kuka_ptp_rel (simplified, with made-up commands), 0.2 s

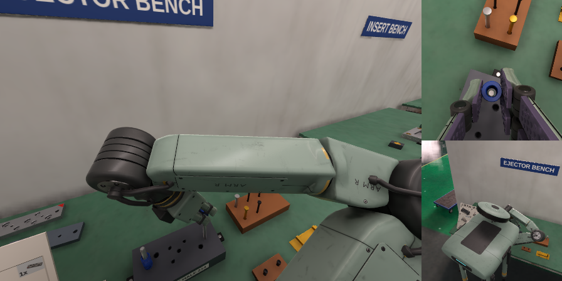R joints 79 114 -48 143 -65 114 131, 490 -76 158, 24 -45 -86, -88 -48 0, 19. Torso joints 589. Base. Camera 243 -25 495, 84 -24 -49, -27 -96 0

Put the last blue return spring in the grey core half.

PTP_REL {A1 -0.05, A2 -0.05, A3 -0.26, A4 0.06, A5 -0.22, A6 -0.10, A7 0.01}
GRIP(15.3)
